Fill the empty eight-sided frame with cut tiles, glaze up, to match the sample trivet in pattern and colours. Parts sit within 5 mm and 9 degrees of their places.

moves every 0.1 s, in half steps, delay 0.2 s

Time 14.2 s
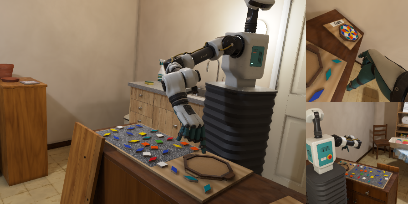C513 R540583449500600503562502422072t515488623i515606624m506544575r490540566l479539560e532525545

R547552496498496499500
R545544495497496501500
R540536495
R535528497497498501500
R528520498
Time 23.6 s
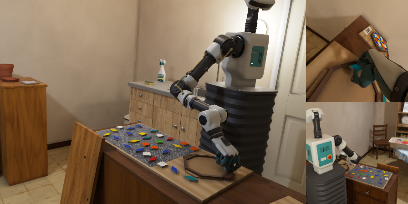C513 R585618483500600500566499425010t518529607i518564608m506545563r490543556l478542551e544554574

hold
hold
R502498501
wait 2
R502498501t500502499i501496498
R502500501t501500500i500499500
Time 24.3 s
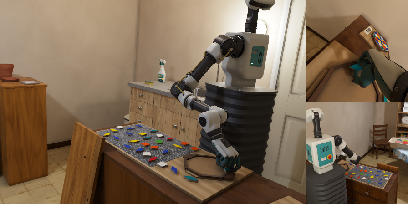C513 R585619483500600500566500425010t517529607i518564608m506545563r490543556l478542551e544554575

Rt500498500i500502500
R503496499t499495501i499504500
R503488499t499495501i499505500
R501478498t499498500m500500501r500499501l500500501
R495472497502504501500t500500499m500499505r500498504
R486468493500510500500m500498507r500499503l501498505
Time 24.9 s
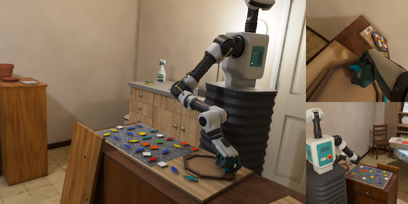C513 R585618483500600500566500425018t517524608i517568608m506545563r490543556l478542551e543553574

R461476480500522500500i500500499m500499507r500498506l500499503
R433488469500538500500m500500506r500499504l501497504
R409496459500552500500m500501504r500500504l501498503
R394498452499560502500r500500502l501499503
R393498451499562502500m500500501r500500502
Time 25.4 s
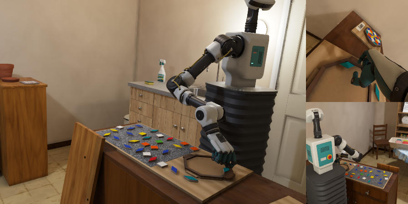C513 R574613478500600500550500413017t517524607i517569607m506543572r490541562l479539556e536546572

R402498454499558502500m500500501r500500502
R420506463499546502500r500500502l500500501
R439516470499536502500
R461526480500524500500
R479528489500514500500
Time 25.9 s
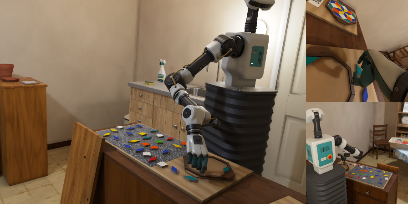C513 R549614467500600500504500400017t517524607i517569607m506544574r490541566l479538559e536545568

R491522496499508502500
R500514500l500501500
R502506501
hold
hold
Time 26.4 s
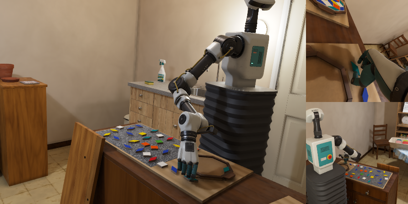C513 R544620465500600500493500400017t517524607i517569607m506544574r490541566l479539559e541549566

R502496501
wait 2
R502506501t501505499i501495500
R502512501
R502508501t501504500i501495500
Rt500497500i500495500
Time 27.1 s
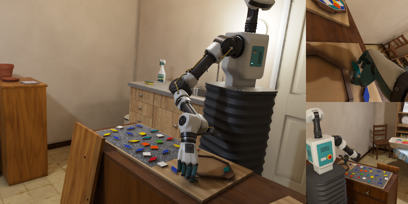C513 R544622464500600500493500400012t517528606i518565608m506544574r490541566l479539559e542550566

Rt500499500i500499500
Rt500502499i500498499m500500498r500500498l500500499
Rt500506498i501496498m500500497r500500497l501500497
Rm500500497
Rt500506498i501494498m500500497r500500497l501501497
R502496501m500500497r500500497
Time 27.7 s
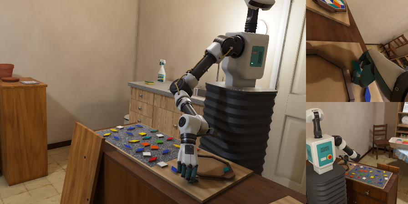C513 R544622465500600500493500400010t518528606i518563607m506544572r490541564l479539557e542550566

R502484501m500500497l500500498
R502468501m500500497r500500497l500500498
R504452504
R513446515500498500500i501493497m500500497r500501497l500501498
R528462538
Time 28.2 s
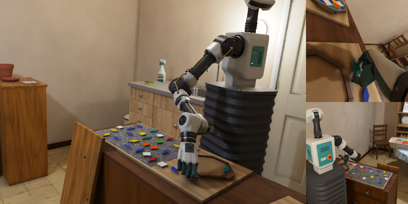C513 R544618465500600500494500400010t517529607i518564608m506544567r490541560l479540554e538547567

R543482562m500500497r499501498l500501498
R557494582500498500500
R568496596
R574498604501496498500m500501499r500501499
R574500604
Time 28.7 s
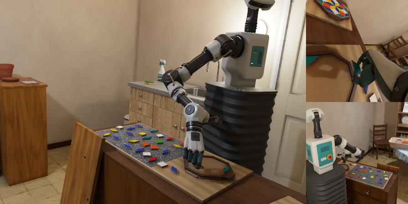C513 R554612479499600499495499400010t517529607i518564608m506544563r490542557l478541551e530539578

R568500596503498499500
R560500586502498501500
R550504570
R539510553
R524514532501498498500
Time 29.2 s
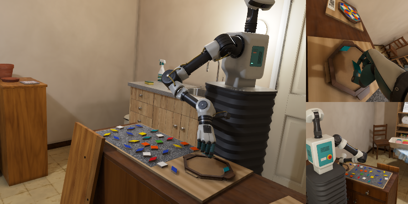C513 R571612504499600499497499400010t517529607i518564608m506545563r490542556l478541551e535544598

R515516519
R508514506
R506508501
hold
R503500499
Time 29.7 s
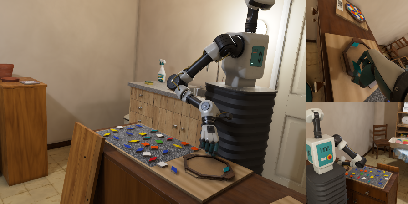C513 R575616510500600500498500400010t517529607i518564608m506545563r490542556l478541551e542549605

hold
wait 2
R503500499500496500500
R503504499500494500500
R503508499
R503510499
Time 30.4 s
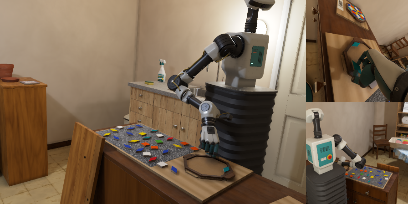C513 R575617510500600500500500400010t517529607i518564608m506545563r490542556l478541551e542549605

hold
hold
R503498499
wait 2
R503500499t500503499i500497499
Rt500501500i500499500
R503500499t500498500i500502500
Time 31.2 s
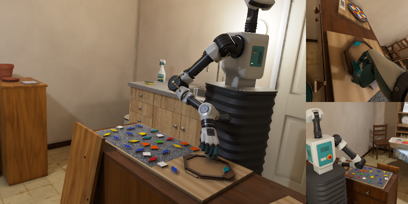C513 R575619510500600500501500400010t517529607i518564608m506545563r490542556l478541551e543550606

R503498499t500495500i500504500
R503488499t499493501i499507499m500499503r500499502l500499501
R501478498t499496500i499505500m500499507r500497503l501497503
R497470496502504501500m500498507r500499506l500498505
R489470490502508501500m500500506r500499504
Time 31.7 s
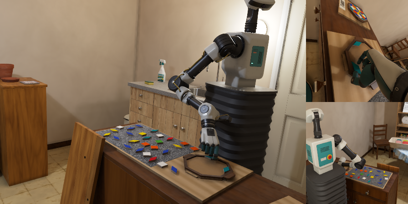C513 R575618510500600500500500400019t517523607i517569607m506544564r490542557l478541552e541549605

R468478475499522502500m500500505r500500503l500500502
R444490461499536502500r500500502l501500502
R422496446500550500500r500500502
R407498436500560500500r500500502
R400496432499564502500m500500501r500500502l500500502
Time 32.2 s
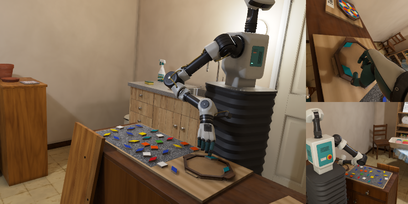C513 R566613505500600500481500402019t516523607i517570608m506543573r490540563l479539557e533542595

R399496434499564502500r500500502
R406496438499560502500
R416498445502554501500
R433506455502544501500
R449516463499534502500
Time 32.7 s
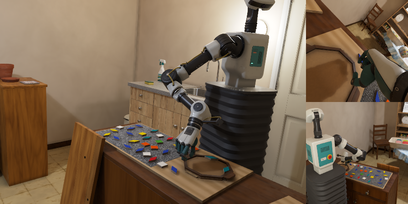C513 R540613488500600500433500426019t516523607i517570608m506543574r490540566l479539559e531541579

R469526478499522502500
R484528488499512502500
R494522495499506502500
R500514500
R502506501
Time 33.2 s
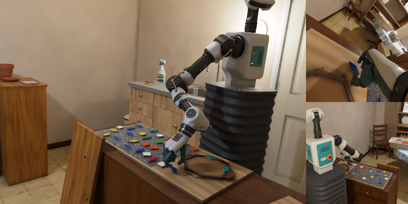C513 R530619481500600500417500444019t516523607i517570608m506543574r490540566l479539559e539549573

hold
hold
hold
R502506501t501505500i501495500
R502512501
R502508501i501495500
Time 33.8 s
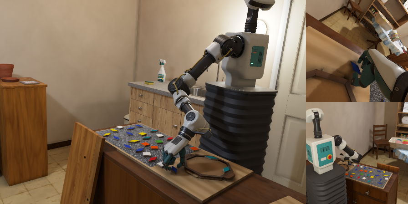C513 R530620481500600500417499444019t516523607i517570608m506543574r490540566l479539559e541551574

R503500499t500502500i500495500
Ri500495500
Rt500498499i500499499
Rt500501498i500498498m500500499r500500499
Rt501504498i501496498m500500497r500500497l501501498
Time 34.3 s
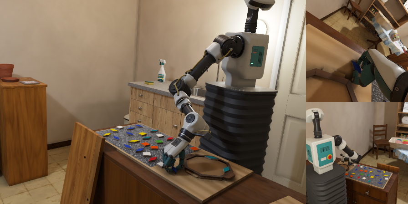C513 R529622481500600500417499444011t517527607i518563608m506543574r490540566l479539559e542552573

Rt501506498i501495498
R502494501t500504499m500500497r500500497l501500497
R502482501t500505498i501493497m500500497r500500497l500500498
R504468500m500500497r500500497l500500498
R516452504500498500500t500505498m500500497r500500497l500500498
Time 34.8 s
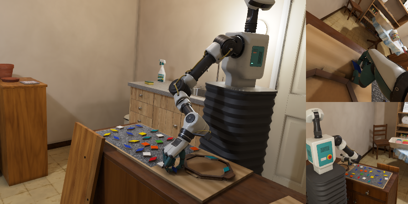C513 R530622481500600500417500444010t518529606i518563608m506543571r490540562l479539556e541551574

R533448510502494501500
R562466520502488501500m500500497r500501497l500501498
R581494525501484498500
R573510523501486498500m500500497l500501498
R551514514500490500500
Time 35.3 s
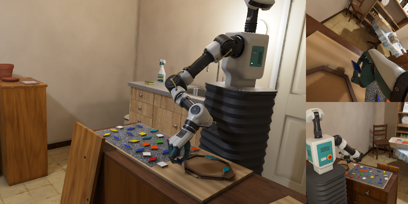C513 R538613484499600500421499439010t518529607i518563608m506543566r490541558l479540553e539549577

R526514506m500501498r499501499l500501498
R511510501
hold
Rm500501499r500502499
hold
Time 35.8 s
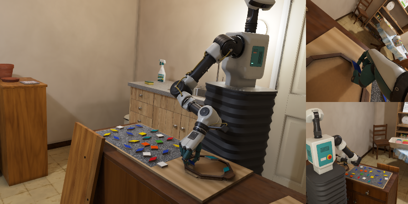C513 R548617487500600500424500435010t518529607i518563608m506544563r490542557l478542551e545555580

hold
hold
R500500500500496500500
R499504502500494500500
R499508502
R502510501
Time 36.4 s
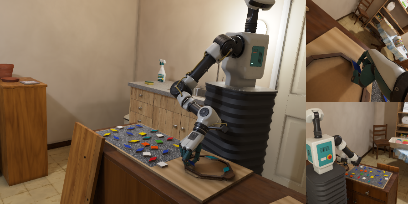C513 R547617487500600500426500433011t518529607i518563608m506545562r490543556l478542551e544554581

hold
hold
hold
R502500501t499504498i501494498
Rt500501499i501498499
Rt500499500i500501500
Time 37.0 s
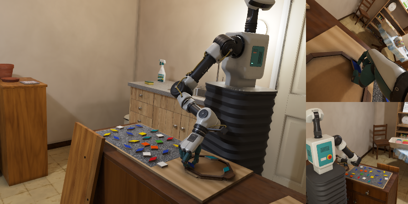C513 R547619487500600500426500433011t518529607i518563608m506545562r490543556l478542551e545555581

Rt500496501i499503500
R503490499t500494501i499505500
R503480499t499494500i499506499m500499505r500498503l500499504
R503474499t499497499m500498507r500499503l500499503
R502472501t499500499i500502500m500499508r500498506l501498505
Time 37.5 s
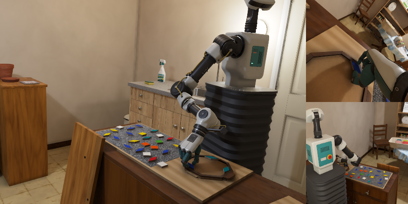C513 R547618487500600500426500433018t518524607i517568608m506545563r490543556l478542551e544554581

R502472501m500500506r500499504l500500503
R503474499m500500504r500500502l500500503
R503482499m500500503r500500502l500500503
Rr500500502l500500502
Rr500500502l501500501
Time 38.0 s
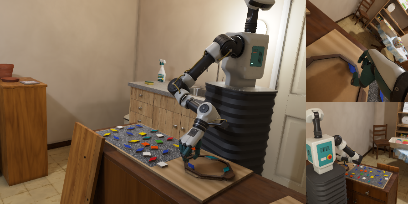C513 R547612487500600500426500433020t517523606i517571608m506543573r490541562l478540557e540551580

Rr500500502l501500501
hold
Rl500499501 B497500496
Rr500499501 B488500483
B477501466
B467501451
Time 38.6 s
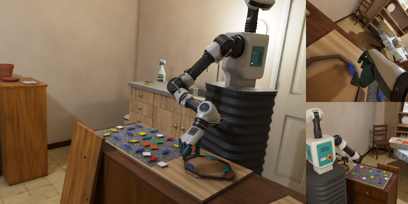C513 R546612488500600500425500433019t517523606i517571608m506544574r490541565l478539559e538551584

B460501441
B457502437
B459502440
B465502448
B474501461
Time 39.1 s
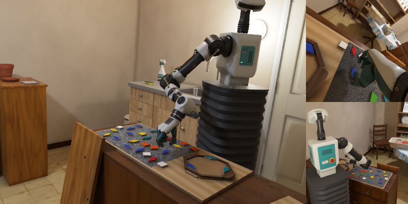C513 R518612530500600500413500450019t517523606i517571608m506544574r490540566l478539560e531550626

B486500478
hold
hold
hold
hold
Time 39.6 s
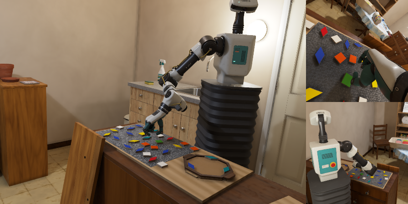C513 R508612550500600500409500459019t517523606i517571608m506544574r490540566l478539560e531551640

hold
hold
hold
hold
hold
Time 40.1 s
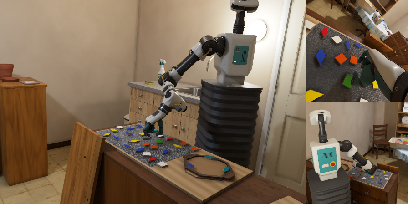C513 R508612550500600500409500459019t517523606i517571608m506544574r490540566l478539560e530550641

hold
R500498500
R489496504500504500500
R473498509500508500500
R444498519500516500500
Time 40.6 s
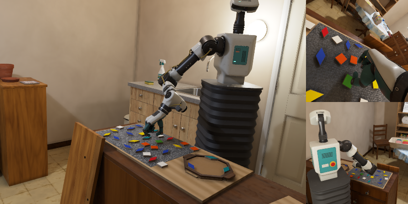C513 R508612550500600500409500459019t517523606i517571608m506544574r490540566l478539560e529550641

R412500528500524500500
R386500535500530500500
R370500541502536501500
R365498542502538501500
R370498542499536502500
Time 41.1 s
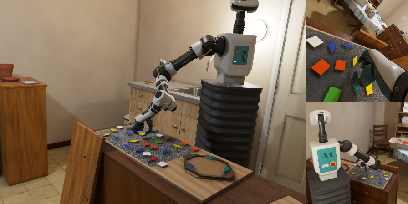C513 R487613557500600500403500477019t517523606i517571608m506544574r490540566l478539560e516534638

R379498540499534502500
R390498537502532501500
R412504530502526501500
R436516522501518503500
R462526514499512502500
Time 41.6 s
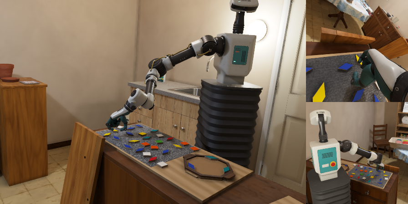C513 R455613567501600500400501509019t517523606i517571608m506544574r490540566l478539560e513531632

R482530509
R496522503502502501500
R503512499
R504504500
hold
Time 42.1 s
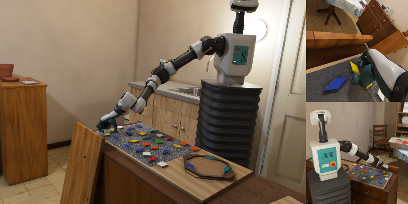C513 R446620570500600500401500516019t517523606i517571608m506544574r490540566l478539560e519540625

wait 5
R502494501
hold
hold
R504494500
hold
hold
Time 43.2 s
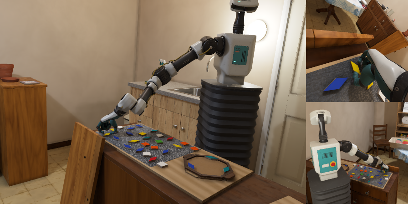C513 R446620570500600500401500516019t517523606i517571608m506544574r490540566l478539560e519540626

R503504499t501505500i501495500
R502512496
Ri500495500
Ri500495500
Rt500501500i500495500
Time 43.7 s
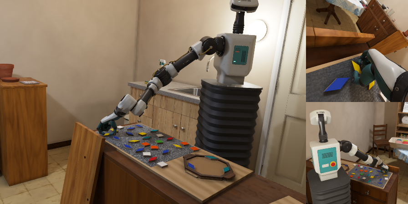C513 R446622570500600500401500516012t518527606i518566608m506544574r490540566l478539560e521542623

Rt499498500i500499500
Rt500500499i501498499m500500499r500500499l501500499
Rt500504498i501497497m500500497r500500497l501500497
Rt501506498i501495497
R504492500m500500497r500500497l501500497
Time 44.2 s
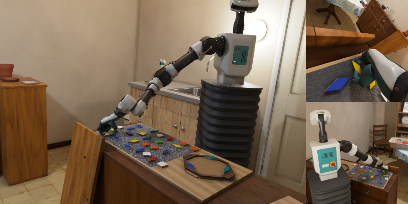C513 R446622570500600500401500516011t517527606i518563607m506544573r490540565l479539558e521542624

R504480502t501505498i501493498m500500497r500500497l501501497
R503466499t500505498m500500497
R508452497500498500500m500500497r500500497l500500498
R520448492500496500500m500500497l500500498
R547462477500490500500m500500497r500501497l500500498
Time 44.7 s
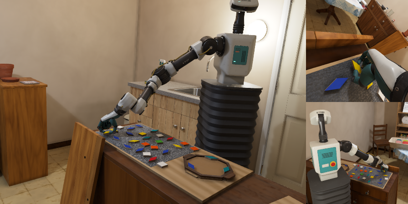C513 R447617569500600500401500516010t518529606i518564608m507544568r490540560l479540554e517537627

R573482460500486500500
R599492444500480500500m500500497l500501499
R615496434501476498500
R625496428501474498500m500501498r499501499l500501499
R625498428500474500500
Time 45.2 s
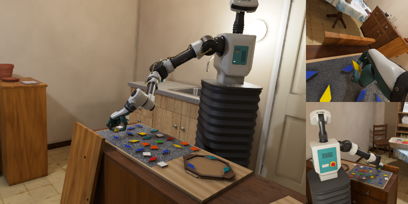C513 R466612558500600500400500501010t518529606i518564608m507544563r490541557l479541552e516536631

R625498428500474500500
R624498430500472500500r500501499l500501499
R625498428498472499500
R623498427500474500500
R625498428500474500500
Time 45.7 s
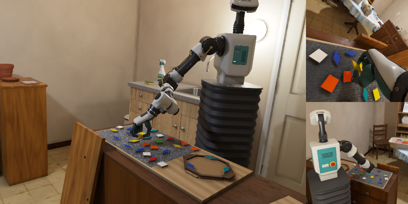C513 R499612539500600500403500477010t518529606i518564608m507545563r490542556l478542551e535556626

R625498428500474500500
R624498430500474500500
R625498428498474499500
R624498430498472499500
R622498431500474500500
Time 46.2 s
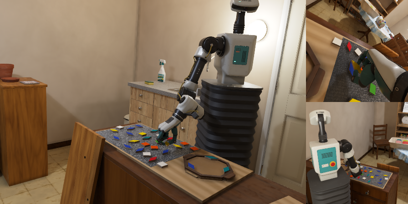C513 R531612520499600500411500455010t518529606i518564608m507545563r490542556l478542551e563569612

R614498436500476500500
R603498442498478499500
R583504454498482499500
R562508466500486500500
R539512479500492500500
